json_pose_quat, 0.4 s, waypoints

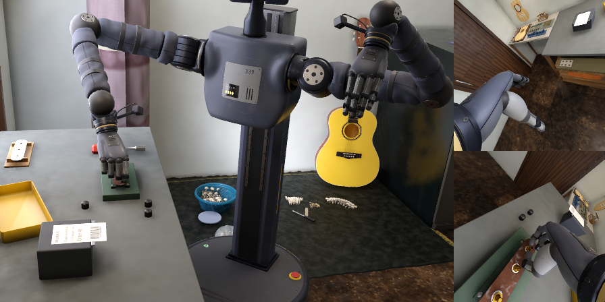R 507 -176 37, 0 -1 -100, 58 82 -1, 6, tips 18 32 107, 18 62 108, 6 44 74, -10 40 66, -21 39 60. L 374 410 346, 0 0 -100, -100 0 0, 96, tips 15 12 123, 21 -106 124, 4 -106 125, -13 -107 122, -28 -104 102. Camera 1607 669 740, -83 -39 -40, -45 89 6
{"right": {"position": [0.507, -0.176, 0.037], "rotation": [0.001, -0.304, -0.953, 0.003], "gripper": 0.006, "thumb": [0.018, 0.032, 0.107], "index": [0.018, 0.062, 0.108], "middle": [0.006, 0.044, 0.074], "ring": [-0.010, 0.040, 0.066], "little": [-0.021, 0.039, 0.060]}, "left": {"position": [0.374, 0.410, 0.346], "rotation": [0.001, 0.707, -0.707, 0.000], "gripper": 0.096, "thumb": [0.015, 0.012, 0.123], "index": [0.021, -0.106, 0.124], "middle": [0.004, -0.106, 0.125], "ring": [-0.013, -0.107, 0.122], "little": [-0.028, -0.104, 0.102]}}

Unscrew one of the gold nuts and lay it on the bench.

{"right": {"position": [0.506, -0.176, 0.036], "rotation": [0.002, -0.489, -0.872, 0.003], "thumb": [0.018, 0.032, 0.106], "index": [0.018, 0.061, 0.108], "little": [-0.021, 0.039, 0.059]}, "left": {"rotation": [0.000, 0.708, -0.707, 0.000]}}
